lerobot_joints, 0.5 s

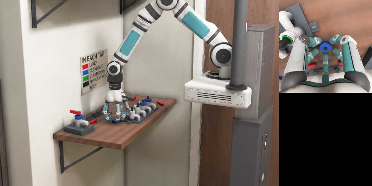R joints -20 40 108 -1 32 -4, 533 175 24, 0 -1 -100, 90 43 0, 47, tips 0 -32 146, 30 -9 146, 19 26 146, -18 26 147, -30 -9 147. Torso joints 705. Base. Camera -485 1873 666, 45 -86 -25, -89 -46 0
{"j1.pos": -20.4, "j2.pos": 39.7, "j3.pos": 108.4, "j4.pos": -0.5, "j5.pos": 31.8, "j6.pos": -4.4, "grip.pos": 30, "thumb_x.pos": 0.0, "thumb_y.pos": -31.7, "thumb_z.pos": 146.4, "index_x.pos": 30.3, "index_y.pos": -9.5, "index_z.pos": 146.3, "middle_x.pos": 18.7, "middle_y.pos": 25.6, "middle_z.pos": 146.3, "ring_x.pos": -18.4, "ring_y.pos": 25.7, "ring_z.pos": 146.7, "little_x.pos": -29.9, "little_y.pos": -9.1, "little_z.pos": 146.8, "t1.pos": 704.9, "forward.pos": 0.0, "left.pos": 0.0, "turn_left.pos": 0.0}

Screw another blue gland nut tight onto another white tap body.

{"j1.pos": -20.4, "j2.pos": 40.6, "j3.pos": 108.1, "j4.pos": -0.6, "j5.pos": 31.1, "j6.pos": -4.4, "grip.pos": 28, "thumb_x.pos": 0.0, "thumb_y.pos": -28.7, "thumb_z.pos": 146.4, "index_x.pos": 27.3, "index_y.pos": -8.4, "index_z.pos": 146.3, "middle_x.pos": 16.8, "middle_y.pos": 23.6, "middle_z.pos": 146.3, "ring_x.pos": -16.4, "ring_y.pos": 22.7, "ring_z.pos": 146.7, "little_x.pos": -25.9, "little_y.pos": -8.1, "little_z.pos": 146.8, "t1.pos": 704.9, "forward.pos": 0.0, "left.pos": 0.0, "turn_left.pos": 0.0}
